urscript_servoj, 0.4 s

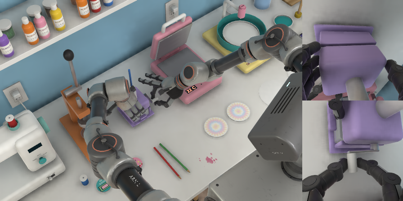R joints 80 22 -132 65 -24 6 161, 716 -79 823, 43 50 -75, 87 0 50, 7, tips 0 -14 145, 23 98 133, 0 11 146, -23 102 129. L joints 73 7 -97 35 -85 49 29, 750 28 845, 29 -27 -92, 96 10 27, 100, tips 0 61 145, 23 -56 147, 0 -57 147, -23 -57 147. Torso joints 754. Camera -130 450 2161, 51 -31 -80, -58 -81 -6
servoj([1.3989, 0.3916, -2.3036, 1.1400, -0.4105, 0.1130, 2.8077]) # right
rq_move(241) # right
set_thumb([0.000, -0.014, 0.145]) # right
set_index([0.023, 0.098, 0.133]) # right
set_middle([0.000, 0.011, 0.146]) # right
set_ring([-0.023, 0.102, 0.129]) # right
servoj([1.2776, 0.1183, -1.6981, 0.6078, -1.4876, 0.8539, 0.5105]) # left
rq_move(53) # left
set_thumb([0.000, 0.061, 0.145]) # left
set_index([0.023, -0.056, 0.147]) # left
set_middle([0.000, -0.057, 0.147]) # left
set_ring([-0.023, -0.057, 0.147]) # left
set_torso([0.754])

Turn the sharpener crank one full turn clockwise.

servoj([1.5014, 0.3896, -2.3572, 1.1815, -0.3811, 0.1453, 2.8491]) # right
rq_move(255) # right
set_thumb([0.000, -0.013, 0.145]) # right
set_index([0.023, 0.102, 0.129]) # right
set_middle([0.000, 0.010, 0.146]) # right
servoj([1.2722, 0.1154, -1.6993, 0.6009, -1.4904, 0.8457, 0.5064]) # left
rq_move(83) # left
set_thumb([0.000, 0.028, 0.145]) # left
set_index([0.023, -0.039, 0.148]) # left
set_middle([0.000, -0.038, 0.147]) # left
set_ring([-0.023, -0.038, 0.147]) # left
